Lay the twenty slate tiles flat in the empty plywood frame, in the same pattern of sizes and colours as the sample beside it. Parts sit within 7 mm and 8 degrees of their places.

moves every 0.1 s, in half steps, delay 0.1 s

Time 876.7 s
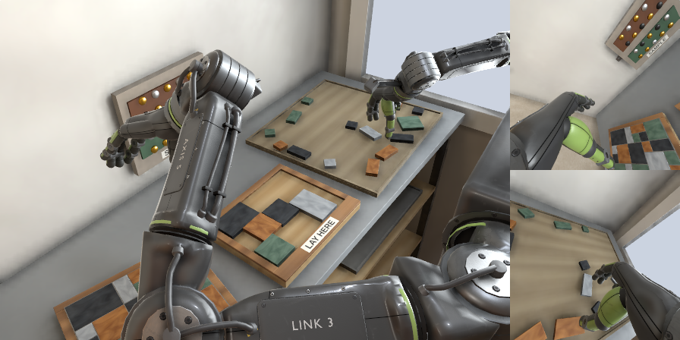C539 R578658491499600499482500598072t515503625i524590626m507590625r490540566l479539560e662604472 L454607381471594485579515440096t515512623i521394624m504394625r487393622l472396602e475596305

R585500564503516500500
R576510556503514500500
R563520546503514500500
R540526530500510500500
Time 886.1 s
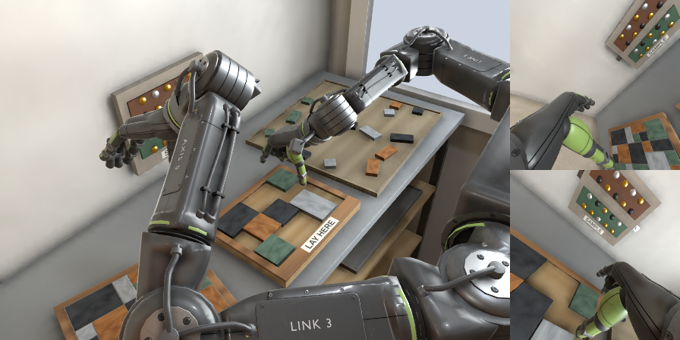C539 R508660448493599507424490565072t515488623i516605624m506544576r490540566l478539559e589605477 L454607381471594485579515440096t515512623i521394624m504394625r487393622l472396602e476596305

Rm500500499
hold
hold
R509498508t500511502i499484501e507490503
R520498516500498500500t500512501i499483498e524490512
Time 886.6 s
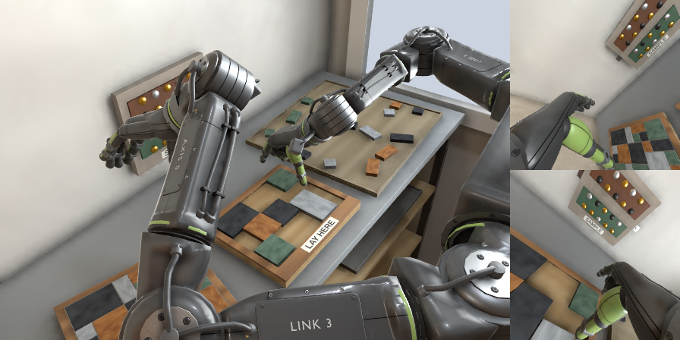C539 R508660449493599507424490565069t515489623i515602625m506544575r490540566l478539559e590604478 L454607381471594485579515440096t515512623i521394624m504394625r487393622l472396602e476596305

R533496529500494500500t500512501i500485496
R545498539498492499500t500509498i501486483
R556496551498490499500t500510492i501488485
R566498561498486499500t500513484i501490488
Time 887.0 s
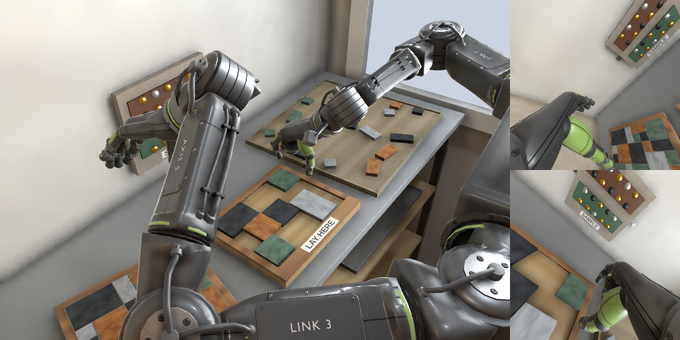C539 R517659457493600506421491561041t515505623i516578611m506544575r490540566l478539559e603604482 L454607381471594485579515440096t515512623i521394624m504394625r487393622l472396602e476596305

R575498569498484499500t501511484i501498496e620496517
R582498574498486499500t501511489i501496500e626494507
R582498577498486499500t499500501i500497500m500500499e626496497
R580500576498484499500t499501503i500494499m500500498r500501498l501501499e619498486
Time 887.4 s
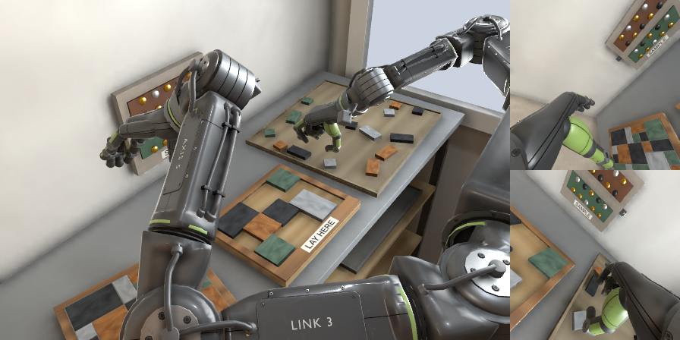C539 R534659472493600505415492551026t516518608i517573608m506544574r490540566l478539559e630603483 L454607381471594485579515440096t515512623i521394624m504394625r487393622l472396602e475596305

R580498576498484499500t500503499i499501500m499500500r500501500l501500500
R580498576500484500500t501504496i500500499m499500500
R582498574500484500500t501500496i500501501m500500501r500500501
R580498573498486499500t501502498
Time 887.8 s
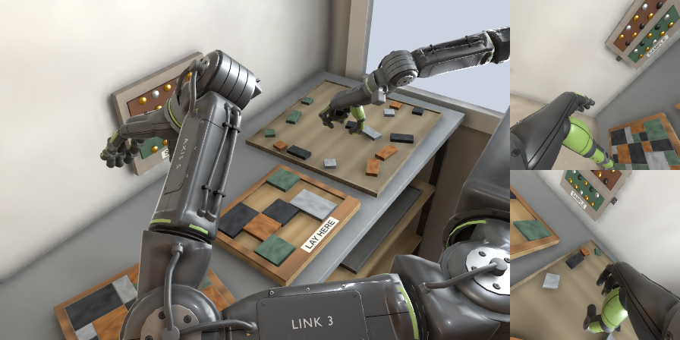C539 R552660488493600503409493541023t516520607i517572607m506544574r490541566l479539559e653603477 L454607381471594485579515440096t515512623i521394624m504394625r487393622l472396602e475595305

R579496574500484497500t500501499i500498500
R579498574501484498500t500503500i499500500
R580498576501484498500t500501500i500498499
R580498573500484497500i500501500
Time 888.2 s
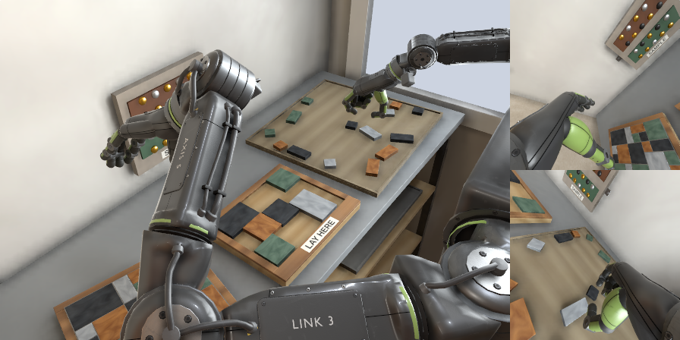C539 R570660505494600502405494531021t516521606i517571607m506544574r490540566l479539559e665603470 L454607381471594485579515440096t515512623i521394624m504394625r487393622l472396602e475595305

R575502566498484499500e520506485
R569508561498486499500e512508492
R558518552501486498500
R545528539501488498500
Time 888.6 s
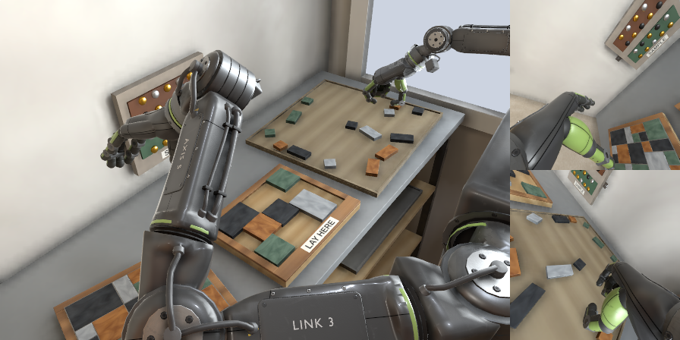C539 R585662518495600501402495521021t517521606i517572607m506544574r490540566l479539559e667604468 L454607381471594485579515440096t515512623i521394624m504394625r487393622l472396602e475596305

R530538524501492498500
R514540511501496498500
R506534502
R501522498
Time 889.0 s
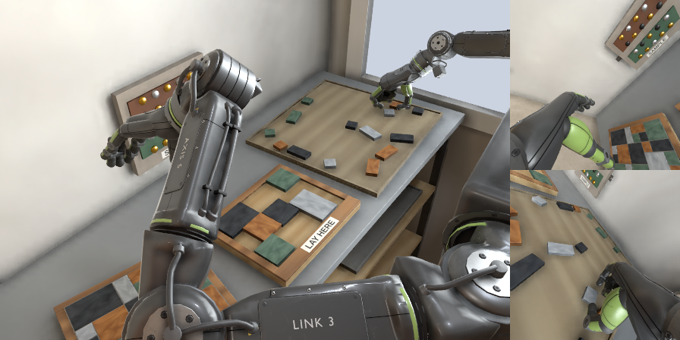C539 R589670522495600500402495517021t517521606i517572607m506544574r490540566l479539559e666604469 L454607381471594485579515440096t515512623i521394624m504394625r487393622l472396602e475596305

R500510497
hold
hold
hold
R500498497500498500500
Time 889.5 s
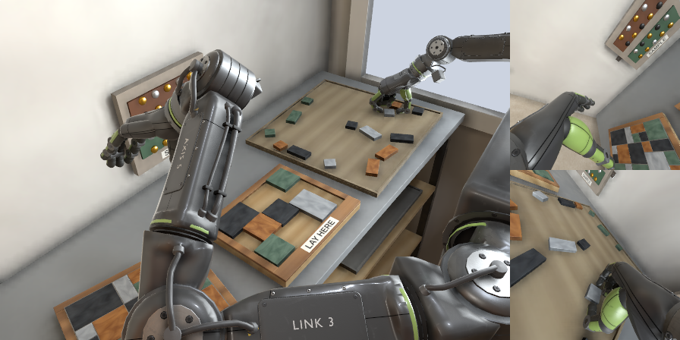C539 R589672522495600501402495517021t517521606i517572607m506544574r490540566l479539559e665605470 L454607381471594485579515440096t515512623i521394624m504394625r487393622l472396602e475596305

Rt501505500i501495500
R499498494
R496496492500498500500
Rt500502500i500495500
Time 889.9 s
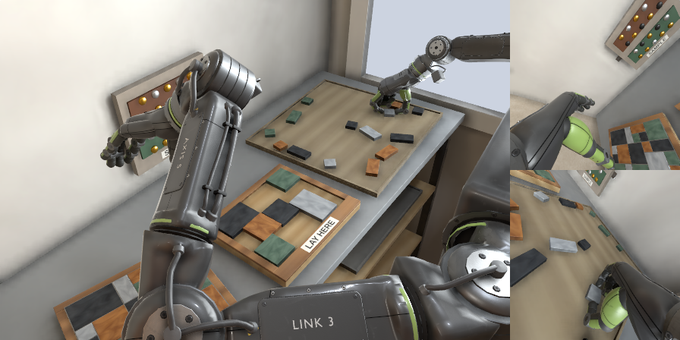C539 R588672521496600500401496515015t517526606i518568607m506544574r490540566l479539559e665605470 L454607381471594485579515440096t515512623i521394624m504394625r487393622l472396602e475596305

Rt499497500i499500500
Rt499500499i500498499m500500499r500500499
Rt500504498i501496498m500500497r500500497l500500498
Rt501508498i502492497
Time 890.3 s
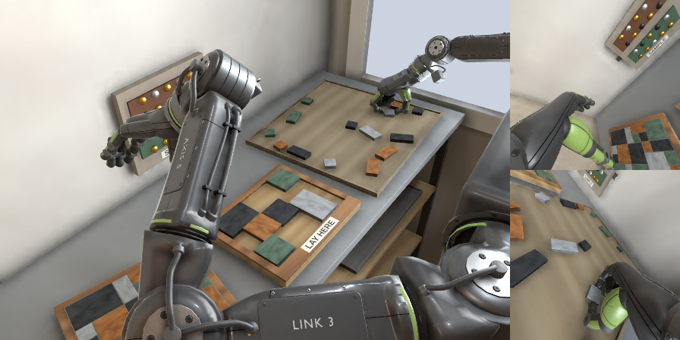C539 R588672521495600500401495515015t517525606i517566607m506544573r490540565l479539559e665605470 L454607381471594485579515440096t515512623i521394624m504394625r487393622l472396602e475596305

Rm500500497r500500497l501500497
R501486496t501507498i501492497m500500497r500500497l501501497
R499474494m500500497
R494460488500496500500m500500497r500500497l500500498
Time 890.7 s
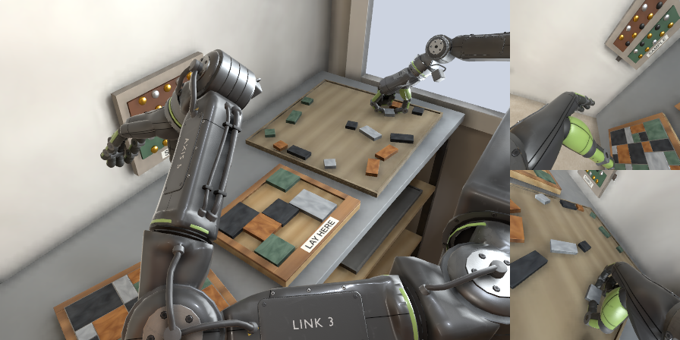C539 R588670521496600500401496515013t517526607i518566607m506544569r490540561l479540555e666604469 L454607381471594485579515440096t515512623i521394624m504394625r487393622l472396602e475596305

R485452475500490503500t500507497i501492497m500500497r500500497l500500498
R469460452500484503500
R455470432500482503500m500500497r500501497l500501498
R445482419500480503500
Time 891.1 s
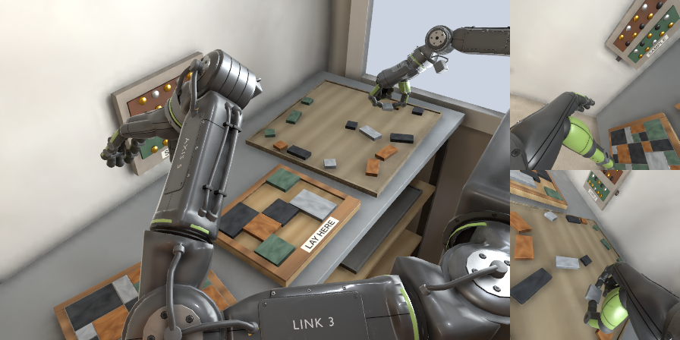C539 R582662512494600500400494505013t518527607i517566607m506544566r491540558l479540553e667604469 L454607381471594485579515440096t515512623i521394624m504394625r487393622l472396602e475596305

R441492411500478503500
R439498407500478503500m500501498r499501499l500501499
R439498407497478503500
R439496407497478503500
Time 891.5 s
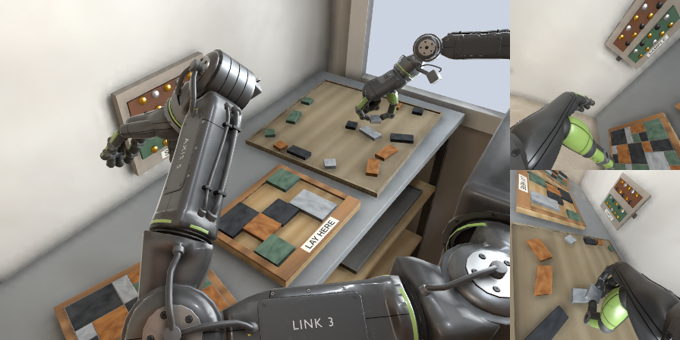C539 R568661493492600499401492489014t518527607i517566607m506545563r490542557l478541552e663604471 L454607381471594485579515440096t515512623i521394624m504394625r487393622l472396602e475596305

R441496408499478504500r500501499l500501499
R441498408499478504500
R441498408499478504500
R441498408499478504500e445500527
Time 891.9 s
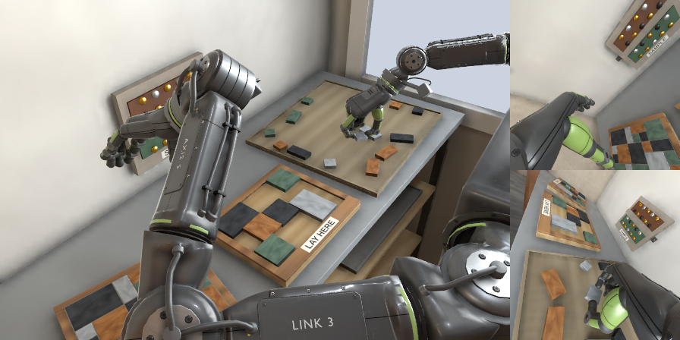C539 R555661474490599497404490472014t518527607i517566607m506545563r490542556l478542551e655605476 L454607381471594485579515440096t515512623i521394624m504394625r487393622l472396602e475596305

R441498408497478503500e435496527
R441496408497478503500
R441498408499478502500
R441498408499478504500
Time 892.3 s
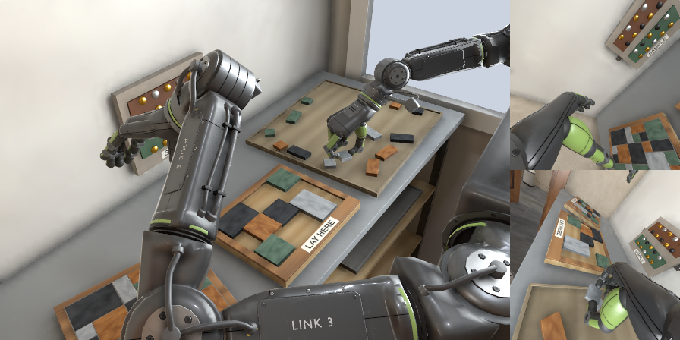C539 R541661454489599494411488457014t518527607i517566607m506545563r490542556l478542551e639605481 L454607381471594485579515440096t515512623i521394624m504394625r487393622l472396602e475596305

R441498408499478504500e411500515
R441498408497478503500
R439496410497478503500
R442498409497478503500
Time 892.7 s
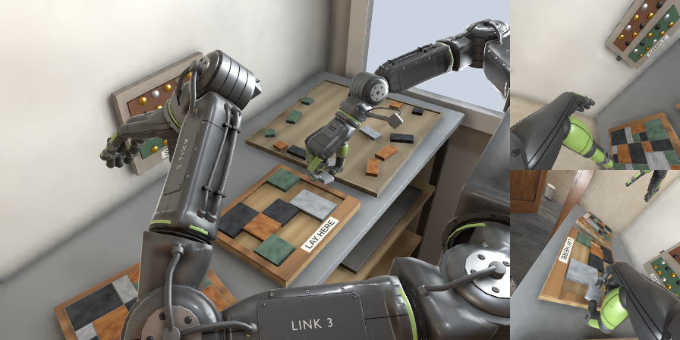C539 R527662435488599491419485443014t518527607i517566607m506545563r490542556l478542551e619606484 L454607381471594485579515440096t515512623i521394624m504394625r487393622l472396602e475596305

R441498411497478503500e398502489
R443498412497478503500
R443498415499480504500
R449502423497482503500
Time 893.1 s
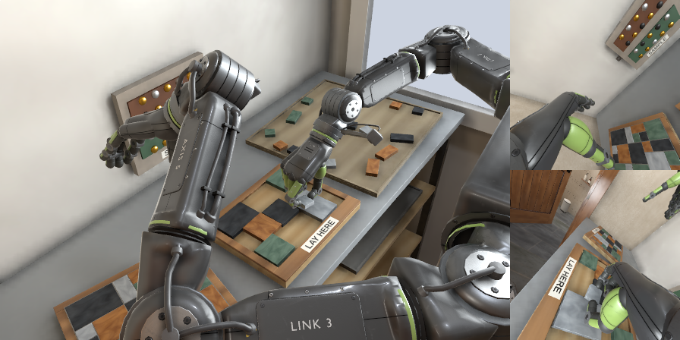C539 R514662416489599487430483431014t518527607i517566607m506545563r490542556l478542551e597607480 L454607381471594485579515440096t515512623i521394624m504394625r487393622l472396602e475596305

R459504436497486503500
R474510453499490502500
R483512471499494502500
R491508485499496502500
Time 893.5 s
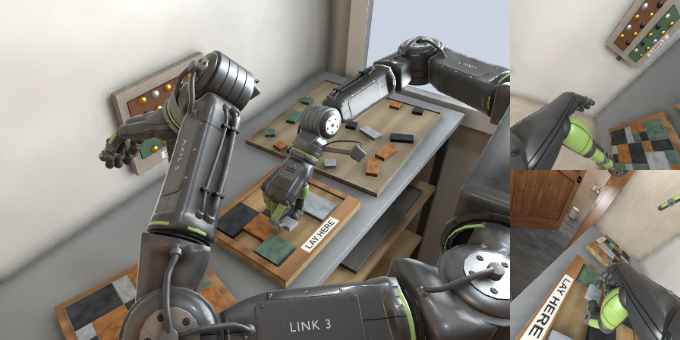C539 R506664405489598485436482425014t518527607i517566607m506545563r490542556l478542551e585611475 L454607381471594485579515440096t515512623i521394624m504394625r487393622l472396602e476596305

hold
hold
R504498501t499507497r500501500
hold
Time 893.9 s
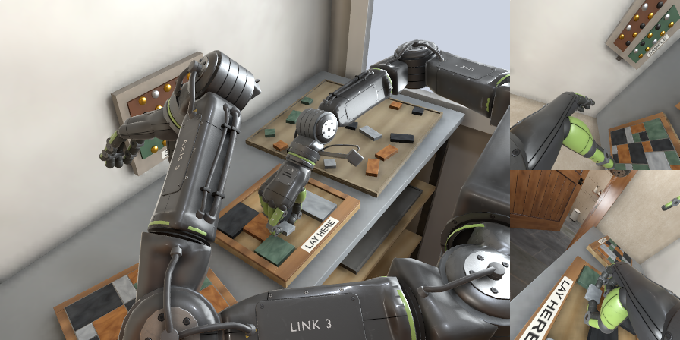C539 R506664405489598485437481425014t517527607i517566608m506545563r490543556l478542551e585611475 L454607381471594485579515440096t515512623i521394624m504394625r487393622l472396602e476596305

R503500503
R501504506500502503500
R502508504
R502512501e498502499
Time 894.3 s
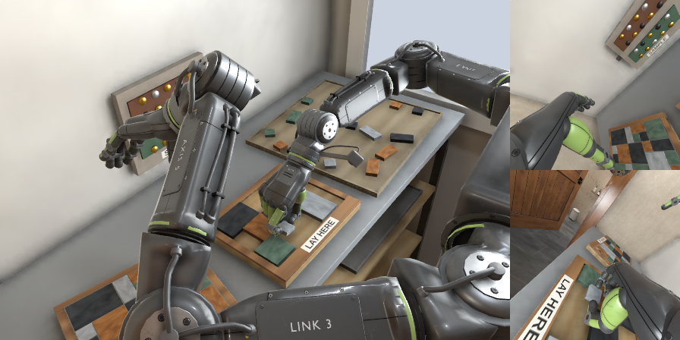C539 R506666406487598485436481425014t517527607i517566608m506545563r490543556l478542551e585612475 L454607381471594485579515440096t515512623i521394624m504394625r487393622l472396602e476596305

R499512502
R494508501
hold
hold
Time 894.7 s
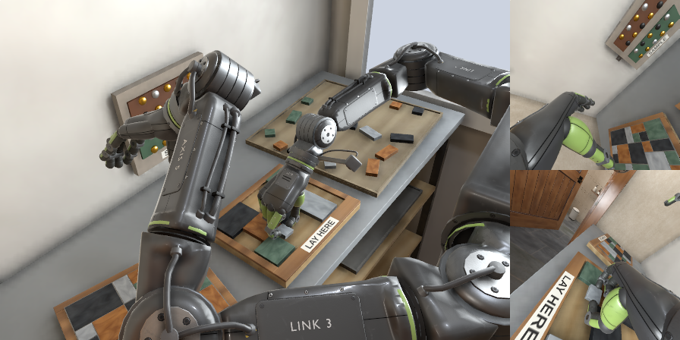C539 R505668406488598485436481425014t517527607i517566608m506545563r490543556l478542551e585613475 L454607381471594485579515440096t515512623i521394624m504394625r487393622l472396602e476596305

hold
Rt500504498i501495498
Rt499500500i500499500
R503496500t500498500i500502500
R503494500t500496500i500503500
R503486500t500497500
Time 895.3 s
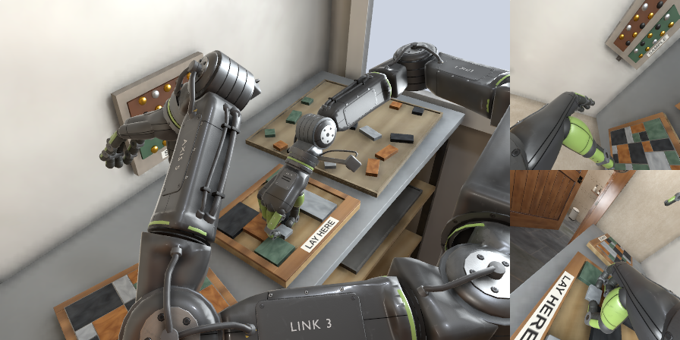C539 R505667406488598485436481425016t516525607i517567608m506545563r490543556l478542551e585612475 L454607381471594485579515440096t515512623i521394624m504394625r487393622l472396602e476596305

R505476504t500499500i500502500m500499502r500499502l500499501
R516472518501506498500m500499506r500498504l500498504
R529476537501514498500m500498507r500497505l501497504
R541482557501520498500m500499507r500499506l501498505
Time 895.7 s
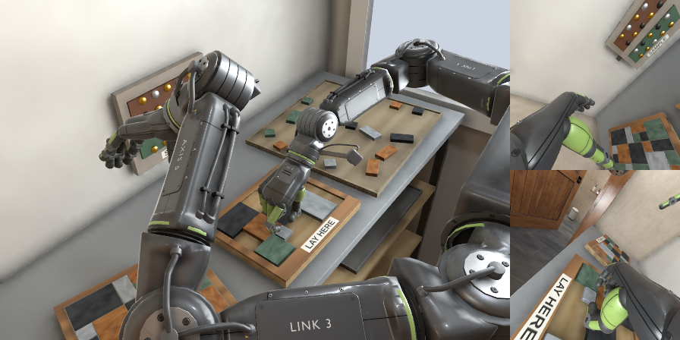C539 R507663408488598486434481427018t516524607i517569608m506544567r490542559l478540553e589609477 L454607381471594485579515440096t515512623i521394624m504394625r487393622l472396602e476596305

R553490571501524498500m500500505l500500503e583480531
R560494582501526498500m500501504r500500504l500500503e591478528
R563498587501528498500
R565500589503530497500r500500502l501500502
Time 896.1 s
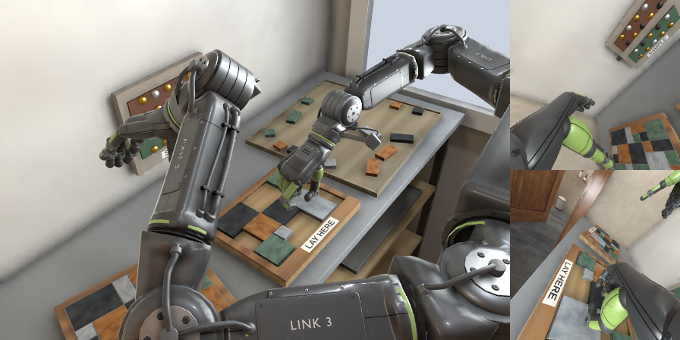C539 R518662424486598489422482440018t516524607i517570608m506543573r490541564l478539557e609606483 L454607381471594485579515440096t515512623i521394624m504394625r487393622l472396602e476596305

R565496589503530497500
R565498589501528496500r500500501
R563498587501528496500l500500501
R562498589503530497500
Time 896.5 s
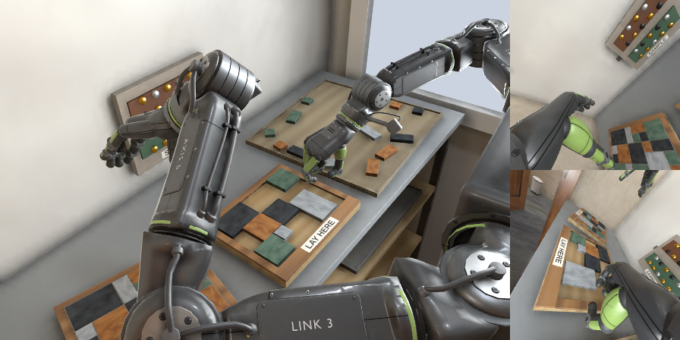C539 R532661443486599493410485459018t516524607i517570608m506544574r490541566l479539559e632605483 L454607381471594485579515440096t515512623i521394624m504394625r487393622l472396602e475596305

R563498587503530497500
R563498587501528496500
R563498587501528496500
R563498587501530496500
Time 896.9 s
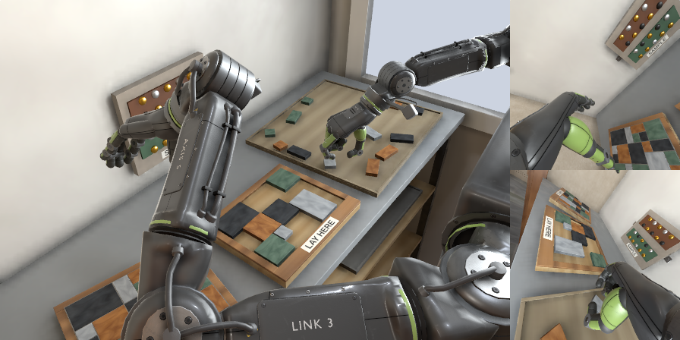C539 R546661463488599497403487480018t516524607i517570608m506544574r490540566l479539560e651605477 L454607381471594485579515440096t515512623i521394624m504394625r487393622l472396602e475596305

R562498586500530497500
R562498589501530498500
R562498589503530497500
R562498589501528496500
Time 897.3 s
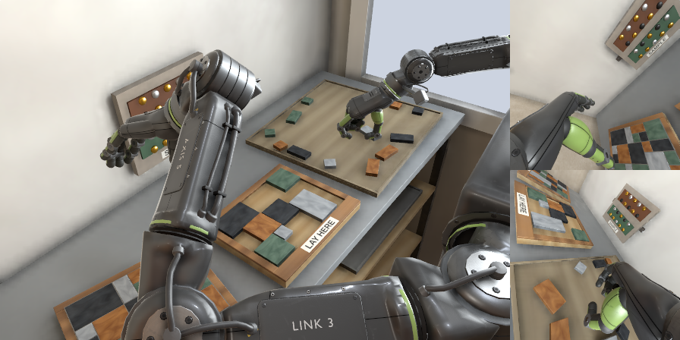C539 R560661482489599500401489502018t516524607i517570608m506544574r490540566l479539560e663604471 L454607381471594485579515440096t515512623i521394624m504394625r487393622l472396602e475596305

R563498587500528497500
R563498587500530497500
R562496586501530496500
R560496588501530496500
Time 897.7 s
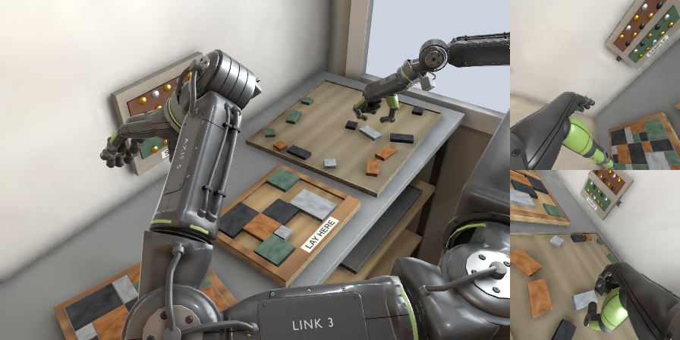C539 R574661501492600501403491524018t516524607i517570608m506544574r490540566l479539560e670604466 L454607381471594485579515440096t515512623i521394624m504394625r487393622l472396602e475596305

R562498586500530497500e512506492 Le498500499
R562500586500528497500
R558502584500528497500
R551514570500526497500
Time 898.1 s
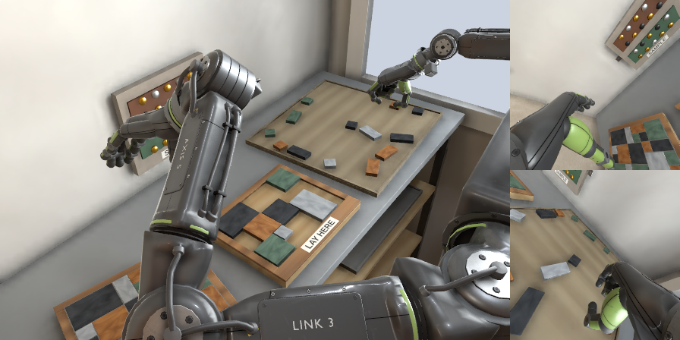C539 R588662520494600502411494544018t516524607i517570608m506544574r490540566l479539560e671604465 L454607381471594485579515440096t515512623i521394624m504394625r487393622l472396602e475596305

R540522556500520497500
R525526536501514498500
R515526517501510498500
R506518505
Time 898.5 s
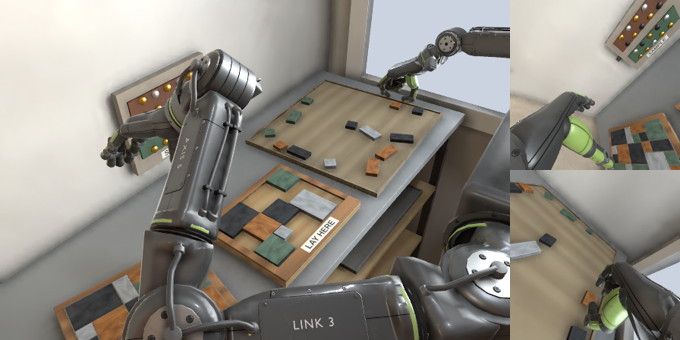C539 R596667531495600502418495556018t516524607i517570608m506544574r490540566l479539560e670604466 L454607381471594485579515440096t515512623i521394624m504394625r487393622l472396602e475596305

hold
hold
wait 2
R500496497
R498496496
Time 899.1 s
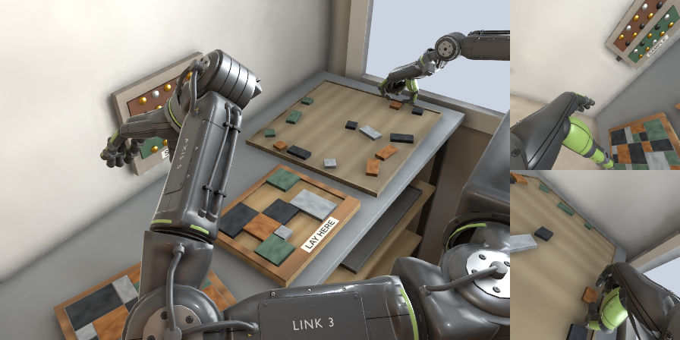C539 R596669532496600502418495557018t516524607i517570608m506544574r490540566l479539560e670604466 L454607381471594485579515440096t515512623i521394624m504394625r487393622l472396602e475596305

R498496493
hold
hold
hold
R500504500
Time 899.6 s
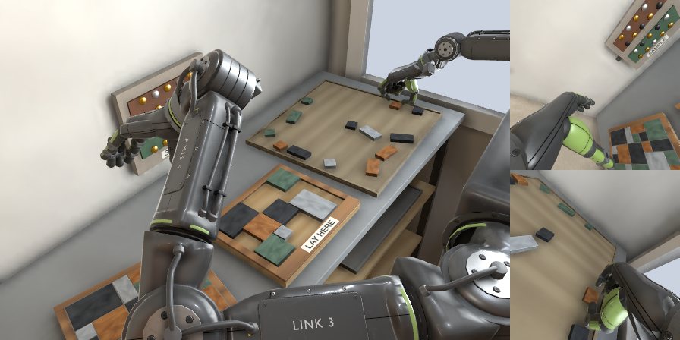C539 R596669531496600502418495557018t516524607i517570608m506544574r490540566l479539560e670604466 L454607381471594485579515440096t515512623i521394624m504394625r487393622l472396602e475596305

R498512499
R500514497
R501510496
R503504497
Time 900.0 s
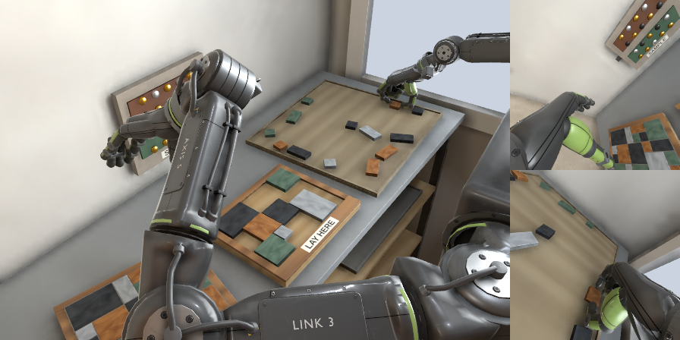C539 R596672531496600502418495557018t516524607i517570608m506544574r490540566l479539560e669604467 L454607381471594485579515440096t515512623i521394624m504394625r487393622l472396602e475596305

R500500497
hold
hold
R501496498
Rt501505500i500495500
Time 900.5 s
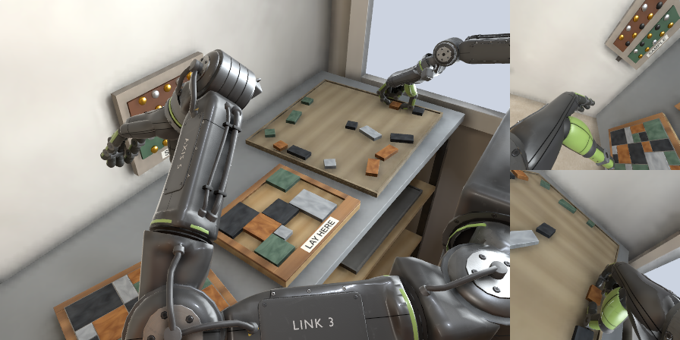C539 R596672531496600502418495557018t516524607i517570608m506544574r490540566l479539560e669605467 L454607381471594485579515440096t515512623i521394624m504394625r487393622l472396602e475596305

hold
Ri500495500
Rt500500499i500499499
Rt500503498i501496498m500500498r500500498l500500498
Rt500506497i501493496m500500497r500500497
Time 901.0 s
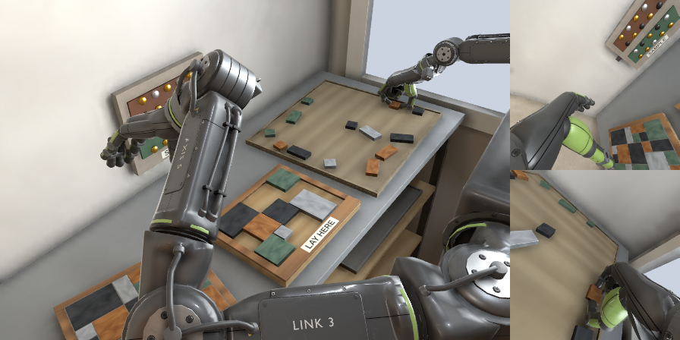C539 R596672531496600502418495557014t517526607i517567608m506544574r490540566l479539560e669605467 L454607381471594485579515440096t515512623i521394624m504394625r487393622l472396602e475596305

Rt500507497m500500497l501500497
Rt501508497i501492497m500500497r500500497
Rm500500497r500500497l501501498
R500486497m500500497l501500498
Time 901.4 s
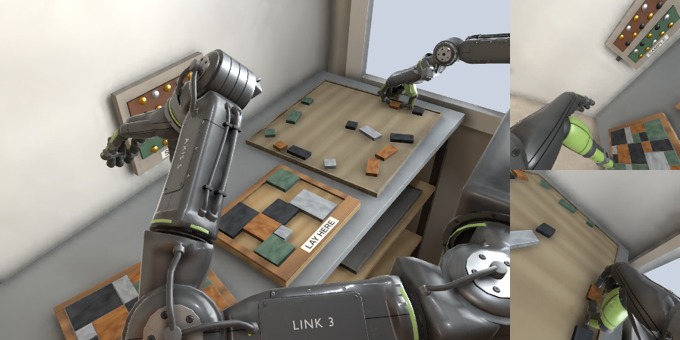C539 R596672531496600502418495557013t517527606i517566607m506544570r490540562l479539556e669605467 L454607381471594485579515440096t515512623i521394624m504394625r487393622l472396602e475596305

R499474494m500500497r500500497l500500498
R494460488500492500500
R486454476498484499500m500500497r499500497l500500498
R472458452498478499500
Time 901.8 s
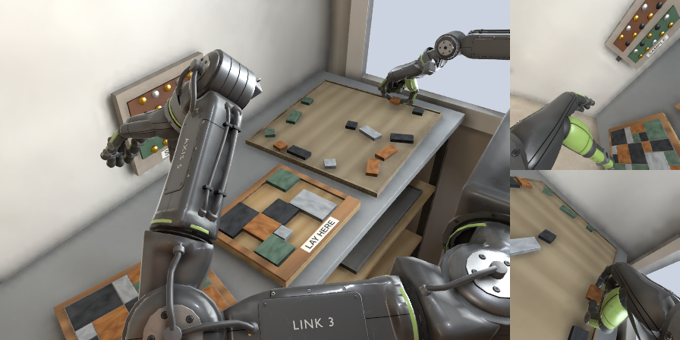C539 R594665529496600501415496553013t517527607i517566608m506544566r490540559l479540554e670604466 L454607381471594485579515440096t515512623i521394624m504394625r487393622l472396602e475596305

R459470430500474497500m500500497r500501498l500501498
R450482416498472496500
R445492406498470496500
R443496405498468496500m500501499r499501499l500501499
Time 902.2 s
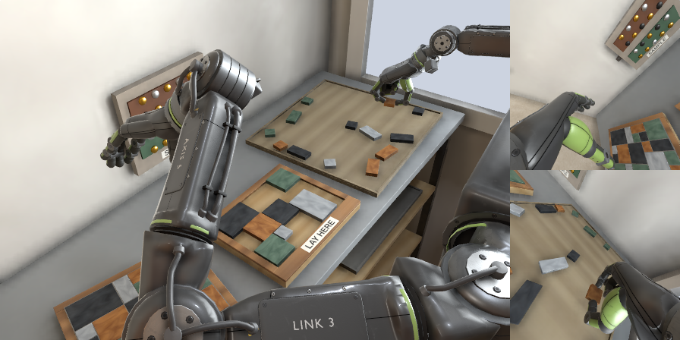C539 R584661512499600500406499534013t517527607i517566608m506544564r491541557l479541552e670604466 L454607381471594485579515440096t515512623i521394624m504394625r487393622l472396602e475596305

R443498405497468497500
R444498403497468497500
R443496405500468497500r500502499l500501499
R443496405500468497500
